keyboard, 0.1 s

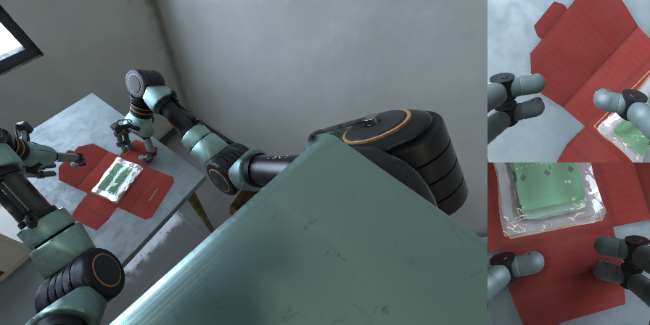R -344 549 344, -40 82 -42, -83 -13 54, 40, tips 0 -29 129, 12 28 131, -12 28 130. L -489 496 271, -12 95 28, 96 4 29, 39, tips 0 29 130, 12 -27 130, -12 -28 131. Base. Camera 1336, 0 86 50, 100 0 0

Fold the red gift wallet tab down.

R> z2 L> a9 f3 w1 k1 j2
